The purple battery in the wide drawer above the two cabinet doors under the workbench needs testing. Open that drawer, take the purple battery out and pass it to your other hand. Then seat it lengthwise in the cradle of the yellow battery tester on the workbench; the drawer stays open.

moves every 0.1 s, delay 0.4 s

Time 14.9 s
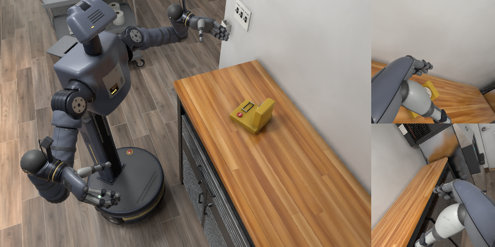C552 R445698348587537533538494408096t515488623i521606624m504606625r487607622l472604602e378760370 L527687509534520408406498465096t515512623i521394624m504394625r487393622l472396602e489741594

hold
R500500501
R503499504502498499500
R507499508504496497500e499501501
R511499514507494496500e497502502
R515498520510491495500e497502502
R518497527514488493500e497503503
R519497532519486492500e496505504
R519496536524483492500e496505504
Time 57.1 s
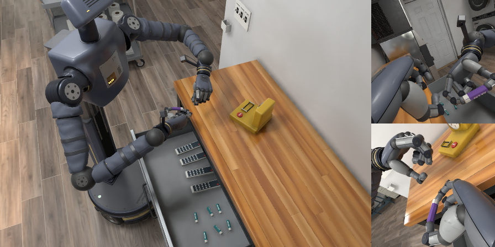C552 R494749463490512599598520508028t516518607i516577608m506545563r490543556l478542550e403759383 L507741462473581448486551585016t518475606i517431607m506457574r490459566l478461559e495732582

R503502499
hold
R499500500
L499503498
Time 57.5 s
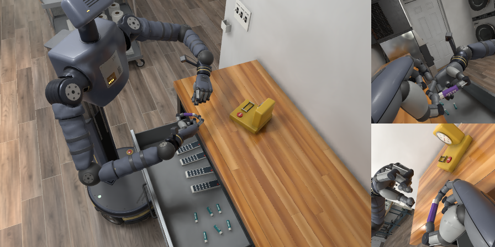C552 R503752458494497600598518507028t516518607i516577608m506545563r490543556l478542550e405764391 L507741462473581448486551585016t518475606i517431607m506457574r490459566l478461559e495732582

L497512492
L494519487500500501500
L493522485
L493520486
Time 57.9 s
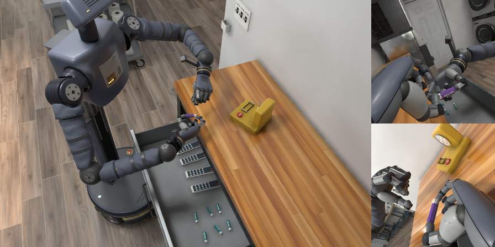C552 R503752458494497600598518507028t516518607i516577608m506545563r490543556l478542550e405764391 L507741462473581448486551585016t518475606i517431607m506457574r490459566l478461559e495733581

L494517489
L495512492
L498506496
hold
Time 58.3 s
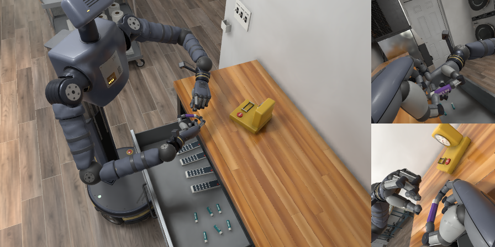C552 R503752458494497600598518507028t516518607i516577608m506545563r490543556l478542550e405764391 L505750456472581448486550585016t518475606i517431607m506457574r490459566l478461559e495737577

hold
Lt500495500i501505500
hold
hold
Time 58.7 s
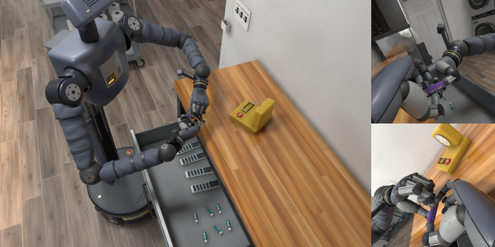C552 R503752458494497600598518507028t516518607i516577608m506545563r490543556l478542550e405764391 L504753454473581448486550585016t518475606i517431607m506457574r490459566l478461559e495739575

Li500505500
Lt500499500i500505500
Lt500499500
Lt500497500i501505500
Lt500496500i501505500
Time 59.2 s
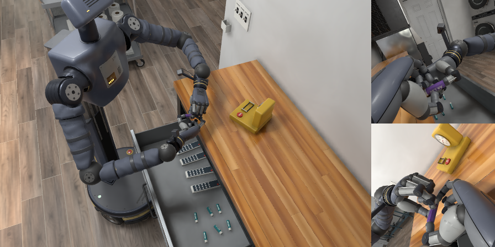C552 R503752458494497600598518507028t516518607i516577608m506545563r490543556l478542550e405764391 L504753454473581448486550585009t518470606i518436608m506457574r490459566l478461559e495739575

Lt500496500i501505500
Lt500501500i500501500
L499500500500500501500t500498498i500502498m500500499
Lt501496497i501504497m500500497r500500497l501499498
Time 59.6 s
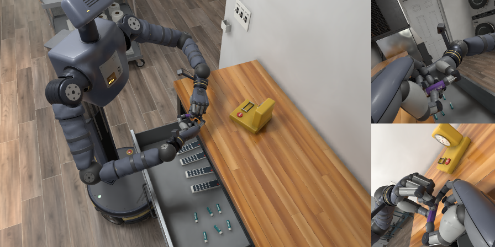C552 R503752458494497600598518507028t516518607i516577608m506545563r490543556l478542550e405764391 L504753454473581448486550585003t518468606i519442608m506457574r490459566l478461559e495739575

Lt501494497i501505497
L500500500m500500497l501499497
Lt500494498i500507497m500500497r500500497l501500498
Li501507497m500500497l500500498
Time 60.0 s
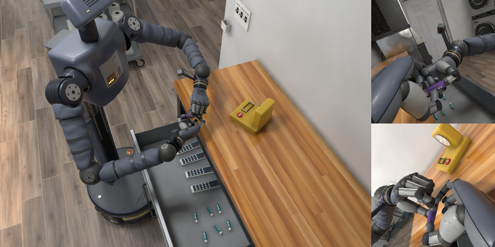C552 R503752458494497600598518507028t516518607i516577608m506545563r490543556l478542550e405764391 L503753454472580448485550585003t517468606i519443608m506457574r490459566l478461559e495739575

Lm500500497r500500497l500500498
Rt501503499i501496499 Lm500500497r500500497l500500498
Rt500501500i500499500
Rt500499500i500501500 Lt501494497m500500497r500499497l500499498
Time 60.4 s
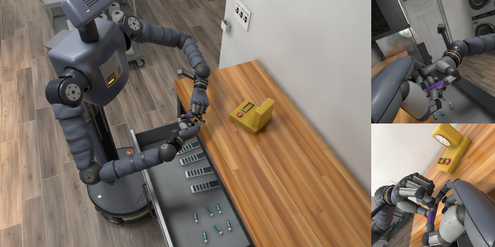C552 R503752458494497600598518507028t516518607i516577607m506545563r490543556l478542550e405764391 L503753454472580448485550585002t517467607i519443608m506457569r490459561l479460555e495739575

Rt499497501i499502502
Rt499496503i499503504
Rt499494506i499505507m500500501r500499501l500500501 Lm500499498r499499498l500499498
Ri500503505m500499505r500498504l501498504
Rm500499506l501498506
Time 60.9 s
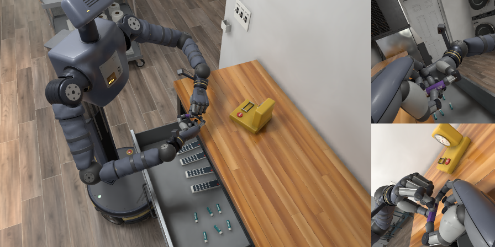C552 R503752458494497600598518507030t516516607i516578608m506545563r490543556l478542550e405764391 L503753454472580448485550585001t518467607i519443608m506457565r490459558l479459553e495739575

R500500497t500497505i500504507m500500506r500498507l500499503
R501500487t501497507i500505507m500500506r500499505l501498503
R501500476t501497506m500500505r500500504l501499503
R500501470t500497506i500502504m500499504r500500502
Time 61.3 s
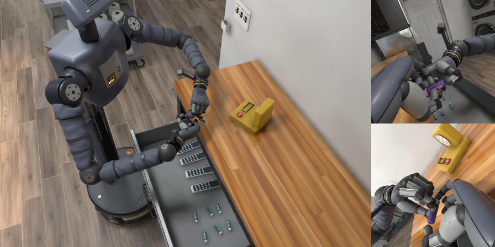C552 R503752458494497600598518507038t515510613i515583614m506544567r490541559l478540554e405764391 L503753454472580448485550585002t518466607i519443608m506456563r490458556l478458551e495739575

R496501468499501500500t500497504i500502503m500500502r500500502 L502501503500498499500
R485500466498503499500t500499503r500500502l500500502 L509506512502494498500
R475500467497504499500t502499502e468491482 L515510521504490498500e495488522
R474499472497502499500t500499501i500500501 L520512526505487498500e493485525
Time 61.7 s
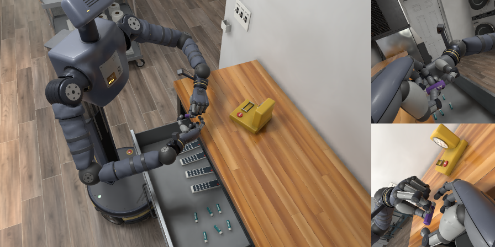C552 R504752451494497600598518507044t515507619i515588621m506544573r490540564l479539557e404763389 L503753454472580448485550585002t518466607i519443608m506456563r490458556l478458551e495739575

R480499479 L525511527506485498500e493485524
R490500489499500500500 L532510527506485498500
L538507524506486499500
L541502519507485500500
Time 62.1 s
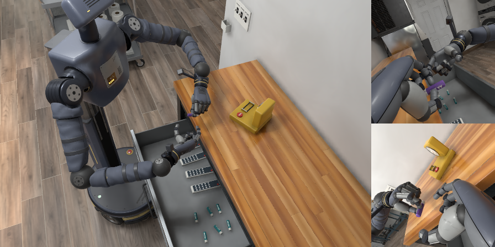C552 R497753437498501600598517502047t516505624i515590624m506544574r490540566l479539559e393760382 L508756460479583448477547585002t518466607i519443608m506456563r490458556l478458551e493735583

L542497515508485501500
L544492512508486501500
L545489509509487502500
L546488507509488503500
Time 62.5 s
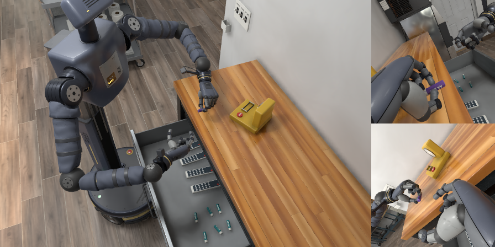C552 R493753433498502600599517501048t515504624i515590625m506544574r490540566l479539560e391759381 L525760472493588454458539582002t518466607i519443608m506456563r490458556l478458551e491731589

L547488507509488504500
L547488507510488505500
L546487506510488505500
L544488505509489505500
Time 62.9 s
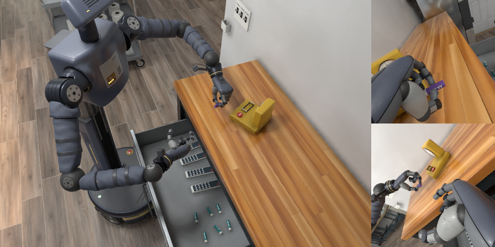C552 R493753433498502600599517501048t515504624i515590625m506544574r490540566l479539560e391759381 L542757477498593463443529577002t518466607i519443608m506456563r490458556l478458551e496728584

L538494504507491505500
L524508503505494503500
L511517502
R499500500 L503512501
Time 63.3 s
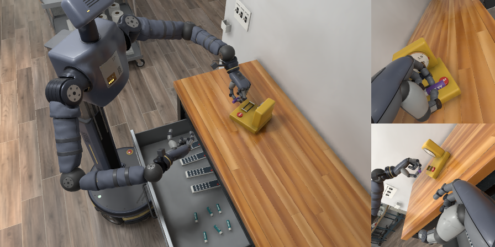C552 R493753433498502600599517501048t515504624i515590625m506544574r490540566l479539560e391759381 L564751481495597476427512567002t518466607i519443608m506456563r490458556l478458551e504724573

L500503501500500500500
hold
hold
hold
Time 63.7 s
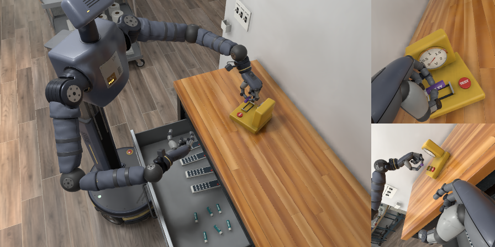C552 R493753433498502600599517502048t515504624i515590625m506544574r490540566l479539560e391759381 L571756482493598480423507564002t518466607i519443608m506456563r490458556l478458551e506724568

L502508498501502499500
L503515497501503498500e501503495
L503518496501504499500e501502495
L503515497501503499500e501503495
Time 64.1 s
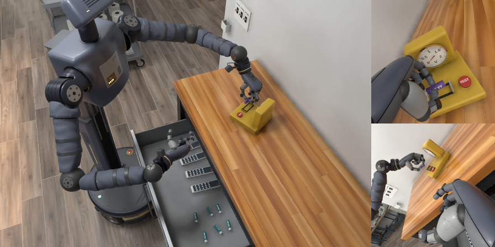C552 R493753433498502600599517502048t515504624i515590625m506544574r490540566l479539560e391759381 L570755482492598480423507564002t518466607i519443608m506456563r490458556l478458551e506724568

L502511498501502499500
L500509499
L500507500
L500506500
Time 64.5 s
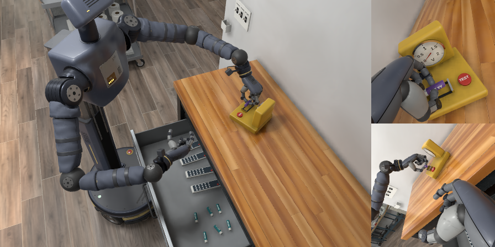C552 R493753433498502600599517502048t515504624i515590625m506544574r490540566l479539560e391759381 L572761481493598482426507567002t518466607i519443608m506456563r490458556l478458551e506725566

L500504500
hold
hold
Lt500497498i500503498
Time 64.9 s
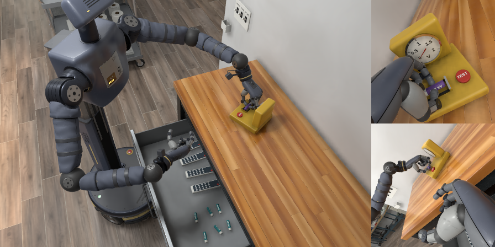C552 R493753433498502600599517502048t515504624i515590625m506544574r490540566l479539560e391759381 L572765480494598483427507568002t518466607i519443608m506456563r490458556l478458551e506727565

Lt500501500i500501500
L500500500t500502500i500499500
Lt500504501i500497500
Lt500505502i500496500
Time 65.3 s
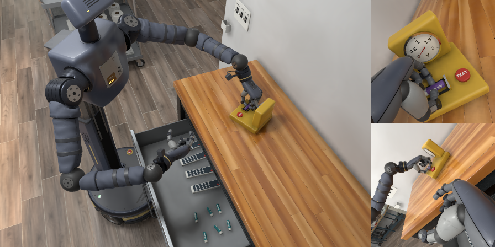C552 R493753433498502600599517502048t515504624i515590625m506544574r490540566l479539560e391759381 L572766480494598483427507568002t518466606i519443608m506456563r490458556l478458551e506727565

Lt500506501i499493499m500501503r500501502l500501501
Lm500500506r500502506l501503503
Lt499504500m500502507r500501505l500501504
L499496501t499504499m500500506l501502504
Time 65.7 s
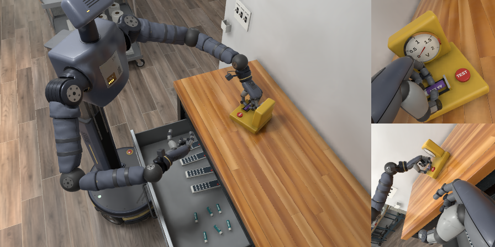C552 R493753433498502600599517502048t515504624i515590625m506544574r490540566l479539560e391759381 L572766480494598483427507568006t518469606i519440608m506456563r490458556l478458551e506727565

L499488501m500500505r500500502l500500505
L498480502t499500500i500499501m500499504r500500502
L496477503t500497500i500499500r500500502l500500503
L491475508499501499500t500499500i499497500r500500502
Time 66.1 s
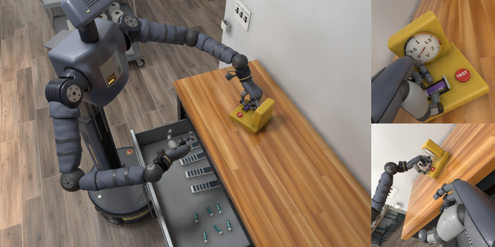C552 R493753433498502600599517502048t515504624i515590625m506544574r490540566l479539560e391759381 L572766480493598483427507568012t518473607i518435607m506457569r490460561l478460554e506726565

L485471514497501498500r500500502l501500501
L481467519496501497500t500503500i499496500r500500502
L477465522496501497500r500500502
L476464522495501497500t499505500i499495500
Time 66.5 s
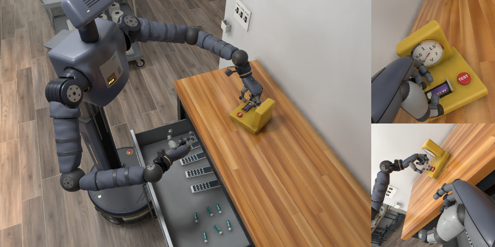C552 R493753433498502600599517502048t515504624i515590625m506544574r490540566l479539560e391759381 L571758481494598483427507568013t517474606i518434608m506456574r490459563l478461559e506723568

L476465521495502497500
R500500500 L479468519496502497500t499504500i499496500e486485528
L483474516497501498500i500498500
L489482510498501499500
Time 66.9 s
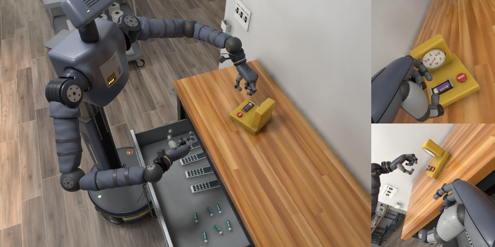C552 R493753433498502600599517502048t515504624i515590625m506544574r490540566l479539560e391759381 L561741490499597476429516568019t517477606i517429608m506456574r490460566l479461559e501719582

L495493504
L499499501500500500500
L500501499
hold
